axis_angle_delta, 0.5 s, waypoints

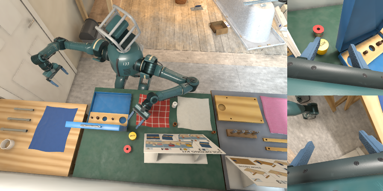R 383 -366 988, 0 26 -97, 100 2 0, 110. L 469 277 981, 82 -30 -49, -33 -94 2, 69. Base. Camera 674 456 1899, -41 -19 -89, -41 91 -1

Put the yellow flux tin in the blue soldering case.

right position: 0.0 0.0 0.0
left position: 1.4 4.1 -0.7; rotation: -0.22 -0.92 -0.34 10.6
base: 0.0 0.0 0.0
